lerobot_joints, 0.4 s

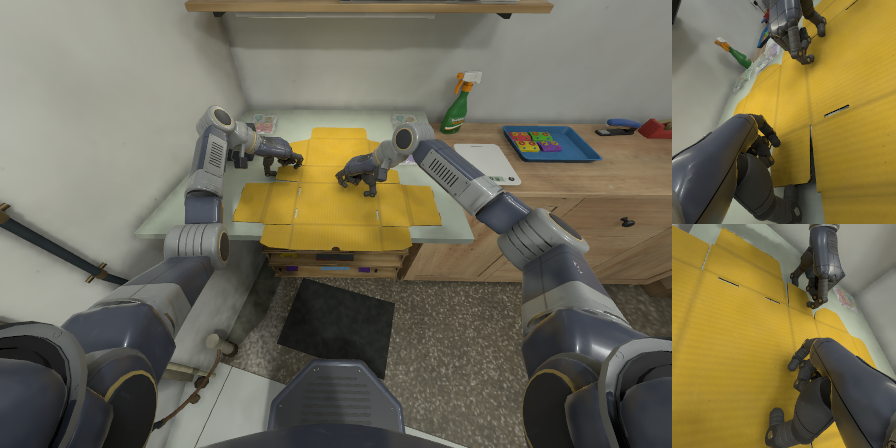R joints 23 70 -71 63 82 -64 -31, 605 -45 2, 1 1 -100, 46 89 1, 34, tips 16 13 109, 15 81 110, 6 44 75, -10 40 66, -21 39 60. L joints 12 63 -7 38 48 -83 -78, 684 172 6, 17 -7 -98, -34 93 -13, 34, tips 15 -13 110, 15 -81 110, 6 -43 74, -10 -40 66, -21 -39 60. Torso joints 503. Base. Camera 106 2 506, 60 1 -80, 2 -100 0
{"right_j1.pos": 23.4, "right_j2.pos": 69.9, "right_j3.pos": -71.0, "right_j4.pos": 63.2, "right_j5.pos": 81.7, "right_j6.pos": -63.5, "right_j7.pos": -30.9, "right_grip.pos": 35, "right_thumb_x.pos": 15.7, "right_thumb_y.pos": 13.5, "right_thumb_z.pos": 109.0, "right_index_x.pos": 15.1, "right_index_y.pos": 80.9, "right_index_z.pos": 110.2, "right_middle_x.pos": 6.1, "right_middle_y.pos": 43.5, "right_middle_z.pos": 74.7, "right_ring_x.pos": -9.7, "right_ring_y.pos": 39.8, "right_ring_z.pos": 66.3, "right_little_x.pos": -21.1, "right_little_y.pos": 39.1, "right_little_z.pos": 60.0, "left_j1.pos": 11.5, "left_j2.pos": 63.1, "left_j3.pos": -7.1, "left_j4.pos": 38.3, "left_j5.pos": 47.7, "left_j6.pos": -82.9, "left_j7.pos": -77.7, "left_grip.pos": 36, "left_thumb_x.pos": 14.9, "left_thumb_y.pos": -12.9, "left_thumb_z.pos": 109.7, "left_index_x.pos": 15.3, "left_index_y.pos": -80.8, "left_index_z.pos": 110.5, "left_middle_x.pos": 6.1, "left_middle_y.pos": -43.4, "left_middle_z.pos": 74.2, "left_ring_x.pos": -10.0, "left_ring_y.pos": -40.0, "left_ring_z.pos": 66.4, "left_little_x.pos": -21.3, "left_little_y.pos": -39.3, "left_little_z.pos": 59.7, "t1.pos": 503.2, "forward.pos": 0.0, "left.pos": 0.0, "turn_left.pos": 0.0}

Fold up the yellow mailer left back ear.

{"right_j1.pos": 23.2, "right_j2.pos": 69.3, "right_j3.pos": -71.5, "right_j4.pos": 62.6, "right_j5.pos": 81.4, "right_j6.pos": -63.3, "right_j7.pos": -31.0, "right_grip.pos": 39, "right_thumb_x.pos": 18.3, "right_thumb_y.pos": 11.5, "right_thumb_z.pos": 110.5, "right_index_x.pos": 14.1, "right_index_y.pos": 82.9, "right_index_z.pos": 112.3, "right_middle_x.pos": 6.5, "right_middle_y.pos": 43.3, "right_middle_z.pos": 74.3, "right_ring_x.pos": -9.8, "right_ring_y.pos": 39.7, "right_ring_z.pos": 66.2, "right_little_x.pos": -20.9, "right_little_y.pos": 39.1, "right_little_z.pos": 60.1, "left_j1.pos": 10.8, "left_j2.pos": 63.5, "left_j3.pos": -7.2, "left_j4.pos": 39.0, "left_j5.pos": 47.5, "left_j6.pos": -83.1, "left_j7.pos": -76.2, "left_grip.pos": 36, "left_thumb_x.pos": 14.8, "left_thumb_y.pos": -12.9, "left_thumb_z.pos": 109.7, "left_index_x.pos": 15.3, "left_index_y.pos": -80.8, "left_index_z.pos": 110.4, "left_middle_x.pos": 6.3, "left_middle_y.pos": -43.3, "left_middle_z.pos": 74.6, "left_ring_x.pos": -10.2, "left_ring_y.pos": -40.0, "left_ring_z.pos": 66.9, "left_little_x.pos": -21.0, "left_little_y.pos": -39.4, "left_little_z.pos": 59.7, "t1.pos": 502.6, "forward.pos": 0.0, "left.pos": 0.0, "turn_left.pos": 0.0}
